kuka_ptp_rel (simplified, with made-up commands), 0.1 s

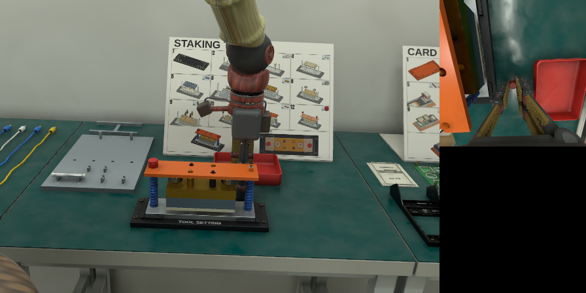R joints 17 43 26 71 0 39 60, 683 -199 822, 1 0 -100, 97 22 1, 16. Torso joints 258. Camera -103 -322 1246, 90 20 -39, 23 -97 4

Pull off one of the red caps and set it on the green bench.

GRIP(31.8)
